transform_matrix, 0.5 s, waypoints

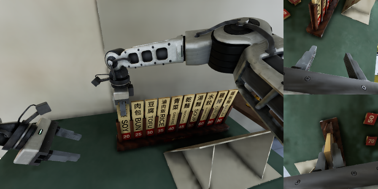R 487 -19 208, 0 1 -100, 100 -1 0, 10. L 384 143 174, 12 -69 -72, -98 -17 0, 66. Base. Camera 128 -19 499, 84 -18 -51, -21 -98 0
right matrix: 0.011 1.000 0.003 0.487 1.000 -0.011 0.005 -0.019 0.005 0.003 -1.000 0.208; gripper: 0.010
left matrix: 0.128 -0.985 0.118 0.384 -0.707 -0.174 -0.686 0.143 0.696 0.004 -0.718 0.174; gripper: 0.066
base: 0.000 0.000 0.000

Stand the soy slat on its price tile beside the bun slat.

right matrix: 0.020 1.000 0.004 0.487 1.000 -0.020 0.013 -0.018 0.013 0.003 -1.000 0.223; gripper: 0.070
left matrix: 0.147 -0.982 0.122 0.380 -0.700 -0.191 -0.689 0.144 0.699 0.016 -0.715 0.171; gripper: 0.080
